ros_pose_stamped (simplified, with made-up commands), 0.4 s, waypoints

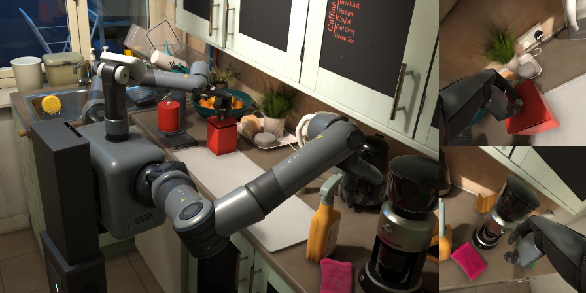R 402 -551 1215, 0 0 -100, 82 -57 0, 8, tips 17 29 123, 25 63 125, 6 44 75, -13 41 66. L 659 314 1069, 1 0 -100, -100 -1 -1, 2, tips 17 -31 124, 24 -56 125, 6 -44 65, -13 -42 58. Base. Camera -444 -1088 1826, 55 70 -45, 80 -60 4
right_pose: {position: {x: 0.4015, y: -0.5514, z: 1.2151}, orientation: {x: -0.886, y: -0.465, z: -0.001, w: 0.000}}
right_gripper: {position: 0.0078}
right_thumb: {thumb_x: 0.0171, thumb_y: 0.0292, thumb_z: 0.1233}
right_index: {index_x: 0.0250, index_y: 0.0633, index_z: 0.1246}
right_middle: {middle_x: 0.0056, middle_y: 0.0435, middle_z: 0.0746}
right_ring: {ring_x: -0.0132, ring_y: 0.0407, ring_z: 0.0664}
left_pose: {position: {x: 0.6592, y: 0.3139, z: 1.0693}, orientation: {x: -0.712, y: 0.702, z: -0.002, w: 0.002}}
left_gripper: {position: 0.0022}
left_thumb: {thumb_x: 0.0175, thumb_y: -0.0314, thumb_z: 0.1238}
left_index: {index_x: 0.0243, index_y: -0.0561, index_z: 0.1248}
left_middle: {middle_x: 0.0056, middle_y: -0.0442, middle_z: 0.0652}
left_ring: {ring_x: -0.0134, ring_y: -0.0417, ring_z: 0.0585}
base: {forward: 0.0000, left: 0.0000, turn_left: 0.000}

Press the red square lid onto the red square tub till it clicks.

right_pose: {position: {x: 0.4015, y: -0.5514, z: 1.2152}, orientation: {x: -0.886, y: -0.465, z: -0.001, w: 0.000}}
right_gripper: {position: 0.0076}
right_thumb: {thumb_x: 0.0172, thumb_y: 0.0291, thumb_z: 0.1233}
right_index: {index_x: 0.0249, index_y: 0.0630, index_z: 0.1246}
right_middle: {middle_x: 0.0056, middle_y: 0.0441, middle_z: 0.0741}
right_ring: {ring_x: -0.0132, ring_y: 0.0407, ring_z: 0.0658}
left_pose: {position: {x: 0.6590, y: 0.3141, z: 1.0637}, orientation: {x: -0.703, y: 0.711, z: -0.001, w: 0.002}}
left_gripper: {position: 0.0006}
left_thumb: {thumb_x: 0.0175, thumb_y: -0.0374, thumb_z: 0.1217}
left_index: {index_x: 0.0233, index_y: -0.0511, index_z: 0.1228}
left_middle: {middle_x: 0.0056, middle_y: -0.0442, middle_z: 0.0653}
left_ring: {ring_x: -0.0135, ring_y: -0.0417, ring_z: 0.0586}
